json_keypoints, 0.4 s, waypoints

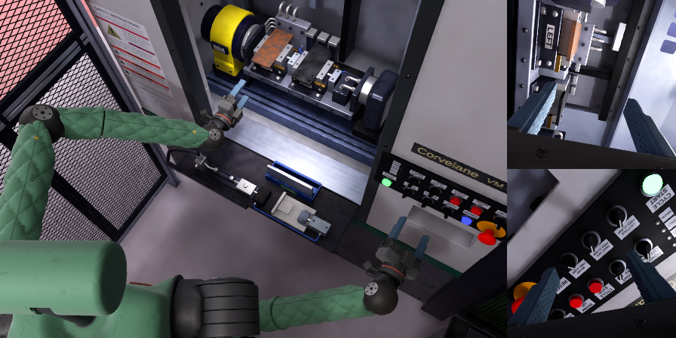R 316 -720 278, 83 -56 0, 48 71 51, 77. L 864 -260 235, 85 -53 0, 0 0 100, 77. Base. Camera -94 -385 1468, 47 7 -88, -3 -100 -9
{"right": {"points": [216.0, -653.0, 277.3, 292.7, -754.3, 252.8, 338.7, -685.4, 302.4]}, "left": {"points": [762.0, -196.3, 234.9, 863.8, -259.6, 283.7, 863.9, -259.8, 186.5]}, "base": [0.0, 0.0, 0.000]}

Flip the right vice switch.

{"right": {"points": [213.6, -651.9, 277.9, 290.2, -753.1, 253.2, 336.2, -684.4, 302.9]}, "left": {"points": [761.9, -196.3, 235.0, 863.8, -259.6, 283.8, 863.8, -259.8, 186.6]}, "base": [-0.1, 0.1, 0.000]}
